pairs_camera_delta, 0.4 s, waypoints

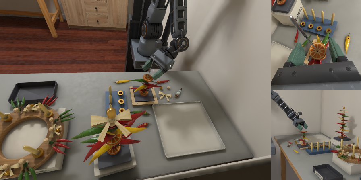R 71 -86 594, -72 69 5, -61 -67 44, 63. Base. Camera 1392, 13 -61 -78

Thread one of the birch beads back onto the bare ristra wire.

position x=+66 y=-25 z=+41 rotation rx=+0.3 ry=+3.4 rz=+2.4 grip=-29 | base forward=+0 left=+0 turn_left=+0.0
